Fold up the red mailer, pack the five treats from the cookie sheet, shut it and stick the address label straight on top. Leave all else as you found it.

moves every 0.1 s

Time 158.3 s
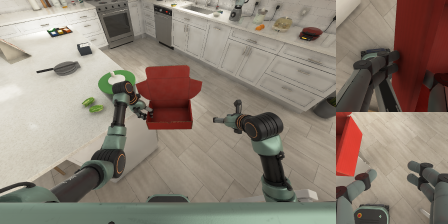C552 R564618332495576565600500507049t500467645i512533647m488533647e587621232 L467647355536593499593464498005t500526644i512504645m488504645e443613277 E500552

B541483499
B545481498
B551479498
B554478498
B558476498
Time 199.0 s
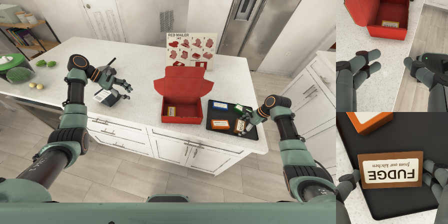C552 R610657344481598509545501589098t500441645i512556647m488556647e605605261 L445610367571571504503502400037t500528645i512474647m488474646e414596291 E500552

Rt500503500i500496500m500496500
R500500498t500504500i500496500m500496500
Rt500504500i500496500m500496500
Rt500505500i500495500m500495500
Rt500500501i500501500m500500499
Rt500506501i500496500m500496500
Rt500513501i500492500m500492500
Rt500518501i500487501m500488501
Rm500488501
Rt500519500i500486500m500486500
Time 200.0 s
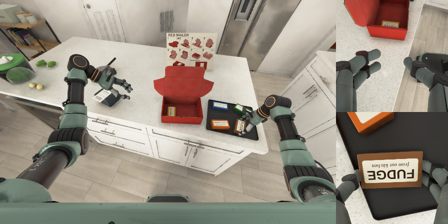C552 R610657344481598509545501589090t500444646i512551647m488551647e605605261 L445610367571571504503502400037t500528645i512474647m488474646e414596291 E500552

hold
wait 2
R500494499
R500487499502500500500
R500476499504500500500
R496467500504499500500
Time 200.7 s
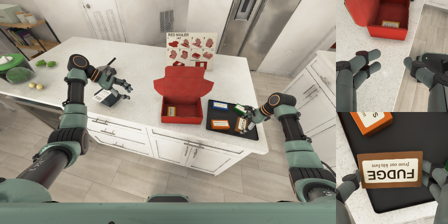C552 R609650344482598512545497589090t500445645i512551647m488551647e607604258 L445610367570571504503502400037t500528645i512474647m488474646e414596291 E500552

R479463505504496499500
R460465511504493499500
R447473516504492499500
R441482518503492500500
R438487519502491500500
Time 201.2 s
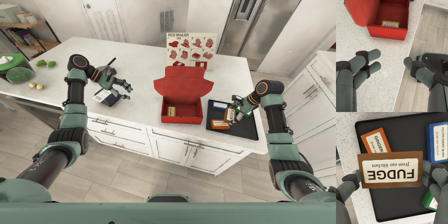C552 R586636352481597516533491594089t500445645i512551647m488551647e597608266 L445610367570571504503502400037t500528645i512474647m488474646e414596291 E500552

R438490519500491499500
R438492519499491499500
R438494519498491499500
R440496518496492500500
R438497519496492500500
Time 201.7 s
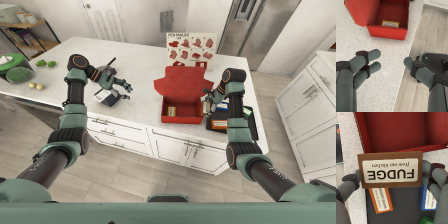C552 R552634363480598508517495598089t500445645i512551647m488551647e566609283 L445610367570571504503502400037t500528645i512474647m488474646e414596291 E500552

R438498520496491500500
R440500519496492500500
R441503518498494500500
R446506516499496500500
R468504508
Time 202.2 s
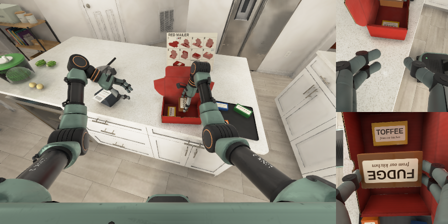C552 R521636373480598500505501600089t500445645i512551647m488551647e543595294 L445610367571571504503502400037t500528645i512474647m488474646e414596290 E500552

R489500502
hold
hold
hold
hold
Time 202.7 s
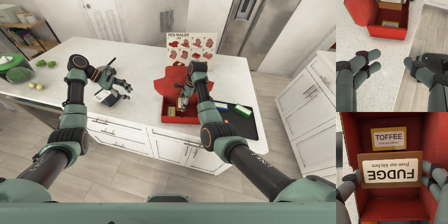C552 R520636373480598501506500600089t500445645i512551647m488551647e541594295 L445610367571571504503502400037t500528645i512474647m488474646e414596290 E500552

R501499499
hold
hold
hold
R503516497500501500500
R503535495
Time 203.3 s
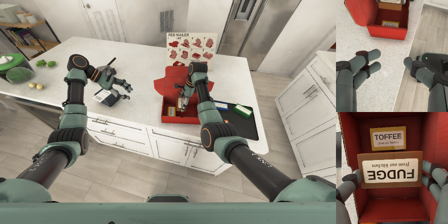C552 R521638373480598501506500600089t500445645i512551647m488551647e542595294 L445610367571571504503502400037t500528645i512474647m488474646e414596291 E500552

R503543494500501500500
R502539497
R501529498
R501518498
R501506498
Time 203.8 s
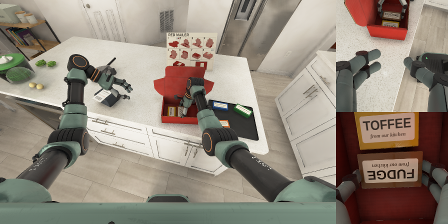C552 R521657372480598501507501600089t500445645i512551647m488551647e543598292 L445610367571571504503502400037t500528645i512474647m488474646e414596290 E500552

hold
hold
hold
R501499499
hold
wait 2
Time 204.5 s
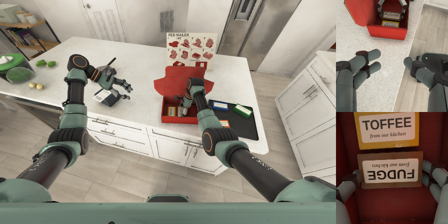C552 R521657372480598501507501600089t500445645i512552647m488552646e543598292 L445610367571571504503502400037t500528645i512474647m488474646e414596291 E500552

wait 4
Rt500517500
R501500498t500508500i500494500m500493500
R501501498501500500500t500499500i500501500m500501500
R501501498502500500500t500499500i500502500m500502500
R500498498502500500500t500498500i500503500m500503500
R500483498502500500500t500497500i500504500m500504500
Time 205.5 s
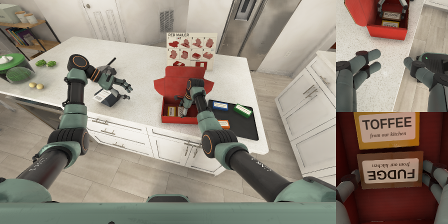C552 R521656372480598503507498600095t500442645i512554647m488554646e543599291 L445610367571571504503502400037t500528645i512474647m488474646e414596291 E500552

R500467498502500500500t500496500i500505500m500505500
R500460498502500501500t500497500
R504461497502501500500t500499500i500502500
R522469491500509499500
R541478483498520499500t500501500
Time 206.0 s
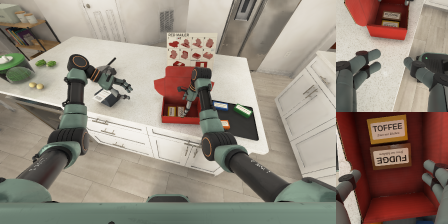C552 R527638370481598508517496599102t500440645i512558647m488558646e543601289 L445610367571571504503502400037t500528645i512474647m488474646e414596290 E500552

R553488477497532499500
R555495476496540498500
R556499475496545498500
R554501476497545499500
R555503476498545499500
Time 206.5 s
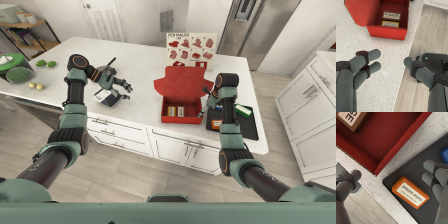C552 R557637357491599513581499558101t500440645i512558647m488558646e559612279 L445610367571571504503502400037t500528645i512474647m488474646e414596291 E500552

R554504477499545500500
R553509478500545501500
R548512479502542501500
R530508486502527500500
R510502494
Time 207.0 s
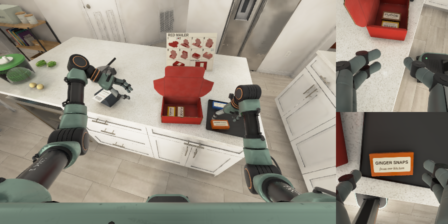C552 R579641348501598518600500497101t500440645i512558647m488559646e579617266 L445610367570571504503502400037t500528645i512474647m488474646e413596291 E500552

hold
hold
hold
hold
R501511498t500493500i500508500m500507500
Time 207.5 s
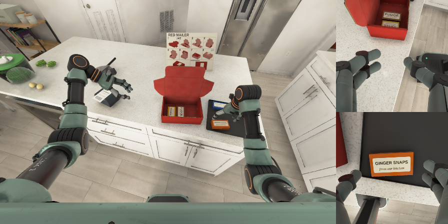C552 R579641348501598518600500497101t500440645i512558647m488559646e580617265 L445610367571571504503502400037t500528645i512474647m488474646e414596291 E500552

R501523497
R500524497m500506500
R499519498
R499517499
R500516499
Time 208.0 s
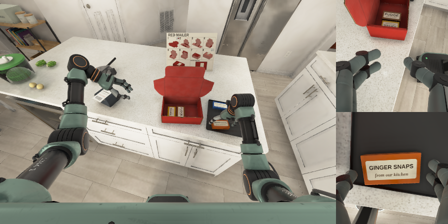C552 R579653348501599517600500497115t500433645i512566647m488566647e579619261 L445610367571571504503502400037t500528645i512474647m488474646e414596291 E500552

R501509499500501500500
hold
R500499499500500500500
hold
R500500499t500506500i500496500m500496500
R500501499t500507500m500495500
R500503499i500496500m500495500
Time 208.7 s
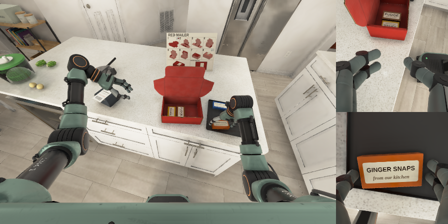C552 R579655348501599517600500496111t500436645i512564647m488564647e578619261 L445610367571571504503502400037t500528645i512474647m488474646e414596291 E500552

R500504499i500496500m500495500
R500503498i500496500m500495500
R500501498t500501500i500496500m500495500
Rt500502500i500496500m500495500
Rt500503500i500496500m500495500
Rt500499500i500496500m500499500
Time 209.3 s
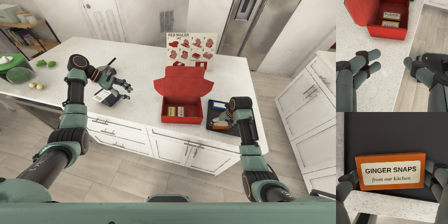C552 R579657348501599517600500496098t500441645i512556647m488555646e578619260 L445610367571571504503502400037t500528645i512474647m488474646e414596291 E500552

Ri500495500
hold
Rt500508501i500497500m500495500
Rt500515502i500493501m500490501
Rt500520501i500489501m500486501
Ri500488501
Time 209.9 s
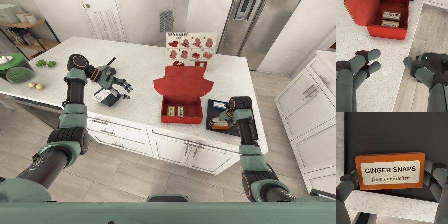C552 R579657348501599517600500496094t500443646i512554647m488554647e578620260 L445610367571571504503502400037t500528645i512474647m488474646e414596291 E500552

R501498499t500518500i500487500m500485500
R501493499501500500500
R500486499503500500500
R500477499504500500500
R498469499505497500500
